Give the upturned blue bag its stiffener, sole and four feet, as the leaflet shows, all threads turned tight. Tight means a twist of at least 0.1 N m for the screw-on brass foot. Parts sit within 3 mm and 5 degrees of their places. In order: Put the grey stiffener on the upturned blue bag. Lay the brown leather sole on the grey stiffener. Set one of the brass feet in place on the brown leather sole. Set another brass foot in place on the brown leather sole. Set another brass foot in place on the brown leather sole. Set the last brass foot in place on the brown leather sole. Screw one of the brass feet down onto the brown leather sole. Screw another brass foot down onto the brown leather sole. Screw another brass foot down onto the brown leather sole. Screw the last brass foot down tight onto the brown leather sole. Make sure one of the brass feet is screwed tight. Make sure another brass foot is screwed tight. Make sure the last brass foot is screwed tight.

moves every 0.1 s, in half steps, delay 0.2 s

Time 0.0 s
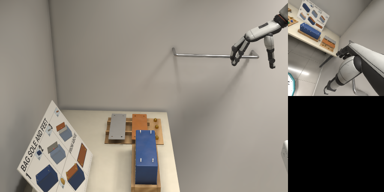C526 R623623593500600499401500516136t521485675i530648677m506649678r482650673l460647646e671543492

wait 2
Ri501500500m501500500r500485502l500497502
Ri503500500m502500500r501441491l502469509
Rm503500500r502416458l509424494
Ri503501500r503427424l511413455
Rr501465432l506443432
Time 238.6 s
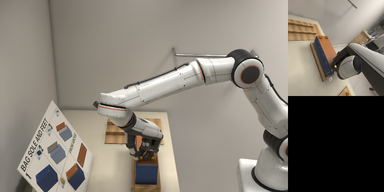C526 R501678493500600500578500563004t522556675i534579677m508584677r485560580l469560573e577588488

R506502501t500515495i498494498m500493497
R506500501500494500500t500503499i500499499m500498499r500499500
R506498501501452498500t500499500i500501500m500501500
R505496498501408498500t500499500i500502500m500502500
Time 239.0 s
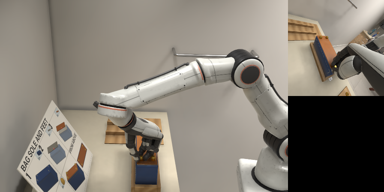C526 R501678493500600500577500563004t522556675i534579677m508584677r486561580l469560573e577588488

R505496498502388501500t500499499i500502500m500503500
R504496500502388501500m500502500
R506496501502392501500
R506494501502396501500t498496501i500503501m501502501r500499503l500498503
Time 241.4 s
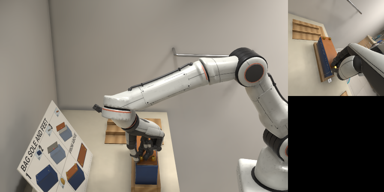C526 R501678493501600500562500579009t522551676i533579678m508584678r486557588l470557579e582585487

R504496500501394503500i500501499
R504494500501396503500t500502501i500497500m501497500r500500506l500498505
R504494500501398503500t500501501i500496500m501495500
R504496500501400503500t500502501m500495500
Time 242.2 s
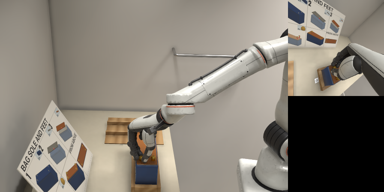C526 R503678493501600500425500566009t522551677i534579678m509583678r486557594l470555584e622570496

R497504501499594502500t502525490i497486494m499487493r500500496
R499504502500604500500m499487494r499500496l501501496
R499504502501606498500i497488495r499500496
R499504502499606497500r500500496l501501497
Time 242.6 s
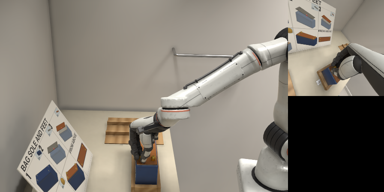C526 R502678493499600499454500589004t521553676i533576678m509582677r486557590l470556581e613571493

R499504502499612497500r500501496l500501497
R501506503498616499500
R502506501498614499500t502519493i498490496m499489495r500500497l500500498
R502504501497580496500t501508497i499496498m500495498r500499500l501500500
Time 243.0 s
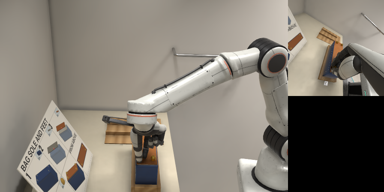C526 R502678493499600500532500595003t521554675i533576677m509582677r486557585l470557577e590579487

R503502499497530496500t500499500i500501500m501500500r500499502l501499502
R504500497498466499500t500499500m500501500r500500502
R504498497500414500500t500498500i500501500m500501500
R505496498502390501500t499498500i499501500m500502500
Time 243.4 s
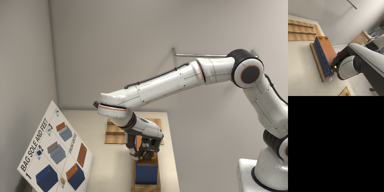C526 R501678493500600500577500564005t522554675i534578677m509583678r486557584l470557576e577587488

R505496498502388501500t499497500i499502500m500503500
R504496497502388501500
R504496500502394501500i500501499m500500499
R504496500502396501500t500502501i501500500m500496500r499500508l500499507
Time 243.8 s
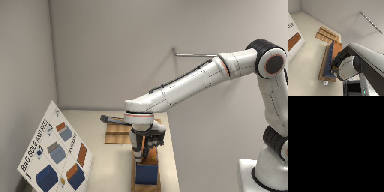C526 R502678493500600500515500599011t522550676i533580678m509585678r486557586l470557577e595577488

R505496503499400502500t500502501i501501500
R505496503499410502500i500502501
R503500502501444503500t499500500i500501500m500501500r500500502
R502504501500488504500t500509497i499495499m500497498r500500498l501500499
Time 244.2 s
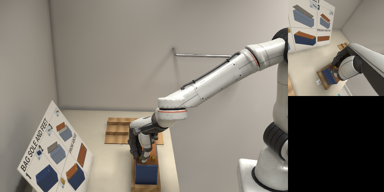C526 R502678493502600500441501580011t522550676i534581678m509584678r486557592l470556583e616570495

R500504500498540503500t502519493i498490497m500492496r500500496l501500496
R499502502499580502500t503525490i498487495m499488494r500500496
R497502501500596500500t503523491i498489496r500500496l501501496
R497502501500602500500r500500496l501501496
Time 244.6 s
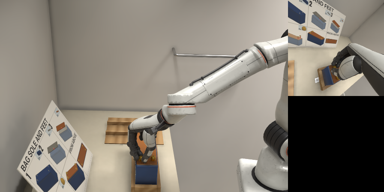C526 R503679493500600500431500573007t521553676i533580678m509583677r486557592l470556583e620570496

R499504502500606500500m500489496r500501496
R498504503499610497500r500501496l500501497
R500504504497614496500r500501496l500501497
R500506504497616496500
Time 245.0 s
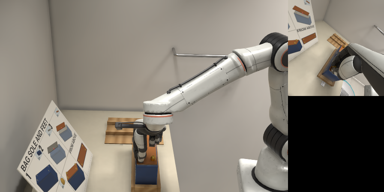C526 R502678493499600500498500600003t522555675i533578677m508582676r486557587l470557578e600575489

R501506503498604499500i498490496m500488494r500501496l500501497
R502506501498560499500
R504506500498520499500
Rt501521493r499502498l500501499
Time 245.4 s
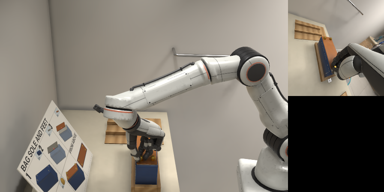C526 R501678493499600501573500569003t522556675i534578677m508582677r486558582l469558574e579586487

R503506499
Rt501514496i498494498m500492497r500501499
R504504500t500503498i499498499m500498499r500499501l500499500
R504500500500486500500t500499500i500501500m500501500
R504500500501442498500t500498500i500501500r500499501
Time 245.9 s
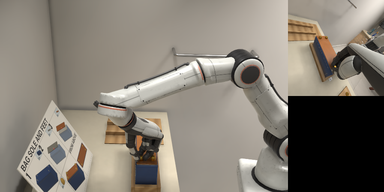C526 R501678493500600500578500562003t522556675i534578677m509582677r486560580l469559572e577588488

R504498500501400498500t500498500i500502500m500502500
R505496498500386500500m500502500l501500500
R505496498502388501500
R504496500501392503500
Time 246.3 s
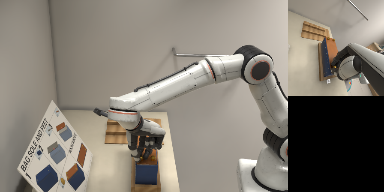C526 R501678493501600500556500583007t523553675i534580677m509583677r486558581l468558573e586582487

R504496500501396503500t498496501i499501501m500500501r500499510l501497509
R504496500501398503500i500498501m500497501r500499513l501497512
R505496503501402503500i500497501
R505498503501422503500t500498501i500495500m501500500
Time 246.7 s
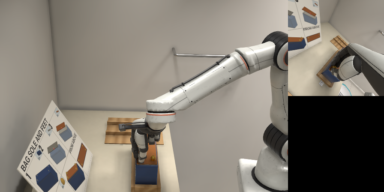C526 R502678493501600500477501597010t523552675i534581677m509585677r486558581l469558573e608572492

R503502502501460503500i500494500m500501500
R502504501499508502500t501508498i499495498m500496498r500500499l501500499
R500504500499558502500t502518494i498491496m499490496r500500496l501501496
R500502500499588502500t503526490i496488494m499486494
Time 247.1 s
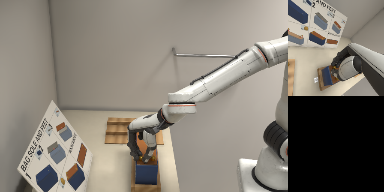C526 R503678493501600501423500563012t521548676i534579679m509584678r486557594l469555585e622570497

R500502500500600500500t503523492r500500496l501501496
R499502502500604500500m500487495r500500496l501501496
R499504502499606497500t502520493m500487494r500500496
R501504503499612497500i498489496m500486494r500501496l500501497
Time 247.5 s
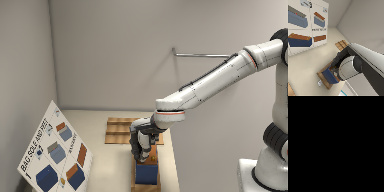C526 R502678493499600500468500595003t522554674i533576677m508582677r486557590l470556581e609572492

R501506503499614497500t502520493r500501496l500501497
R501506503498616499500
R502506501497588498500t501510497i499496498m499493497r500500499l500500499
R501502498497542498500t500500499i500501500m499500500r500499502l500499502
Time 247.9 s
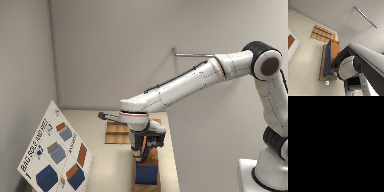C526 R502678493499600501548500588002t522554675i534574677m509582678r486558585l470558576e586582487

R503500499498480499500t500499500i499502500m500501500
R504498497500424500500t500498500i499502500m500501500r500500502
R504496497500392500500t500498500i499502500m501502500
R504496497500386500500t500498500i500502500m500502500l501500500
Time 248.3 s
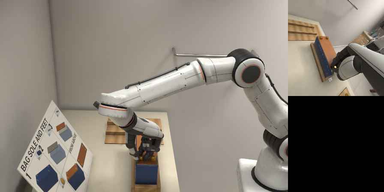C526 R501678493500600500572500569005t522553675i534576677m508583678r487557585l469557577e579586487

R505496498502388501500
R505496498502394501500i500500499
R504496500501398503500t499499502i500502501m500496500r499500508l500498507
R503496502501400503500t499500502m500495500
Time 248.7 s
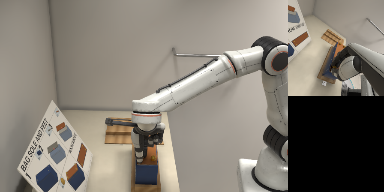C526 R502678493501600500498500600010t522551675i533580677m509585678r487557586l470557577e599575489

R505496503501404503500t499501501i500503501m500495500
R503500502501434503500t500505500m500501500
R503504502500478504500t500508498i499495499m500496498r500500499l501501500
R500504500498530503500t501517494i499490497m500492496r500500496l501501497
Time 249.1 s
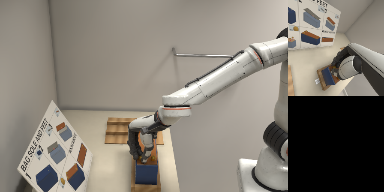C526 R502678493502600500430501572011t522550677i533582678m509582678r486557593l469555584e619570496

R498504499499574502500t502525490i498485495m499486493l501501496
R498504499500596500500i498487495r500500496
R497504501500600500500t503524491m499486494r500500496l501501496
R497504501498606499500r500501496
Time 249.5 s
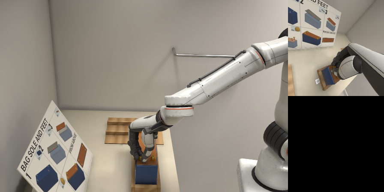C526 R503678493500600500442500581005t521554676i534579678m509581678r486557591l470556582e616570495

R499504502499608497500r500501496l501501497
R498506503499612497500r500501496l500501497
R498506503498616499500
R500508504498610499500t502518494i498493498m500490496l500500498
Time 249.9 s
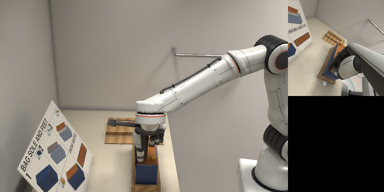C526 R502678493499600500505500600003t521555675i534578677m508580677r486558587l470557578e595577488

R501506503498572499500t501506498i499497499m500497498r500500501l501500501
R502502501498518499500t500499500i500501500m500501500r500500502
R503500502498454499500t500499500i500502500m500501500
R504498500500408500500t500498500i500502500m500502500
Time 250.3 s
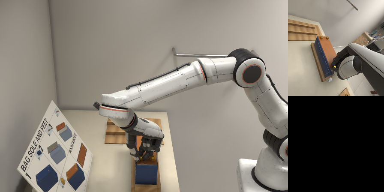C526 R501678493500600501577500564003t522555676i534578677m509580678r486558583l470558575e577587488

R504498497500390500500t500498500i500503500m500503500
R503498499502386501500t500497500i500503500m500504500
R504496500502390501500i500502499m500503500
R506494501502396501500t500498501i499502501r500499504l500498504
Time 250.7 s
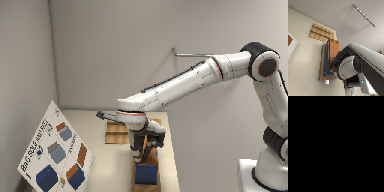C526 R502678493501600500532500595009t522552676i534581677m509583677r486558585l470558577e590580487

R504496500501400503500t500503501i499498501m500496501r500499509l500498508
R503496502501402503500i500498501l500498507
R505498503501416503500t500505500i500495500
R503502502499450502500t499501500i500495500m500501500
